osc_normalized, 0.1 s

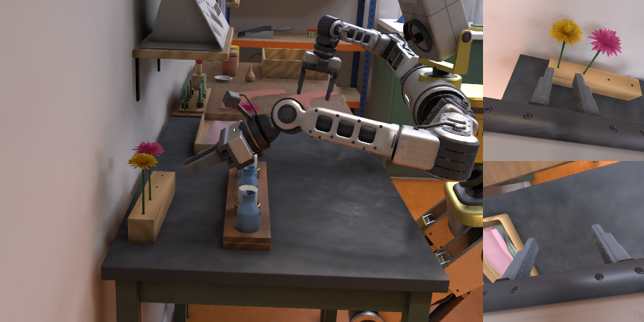R 352 -325 912, 17 2 -98, -98 -11 -17, 80. L 568 505 949, 86 10 -50, 11 -99 0, 29. Base. Camera 346 1585 1352, 11 -94 -33, -99 -13 3

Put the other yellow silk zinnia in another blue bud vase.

[0.000, 0.000, 0.000, 0.000, 0.000, 0.000, -0.46, 0.074, 0.012, -0.031, 0.000, 0.000, 0.000, 0.47, 0.000, 0.000, 0.000]
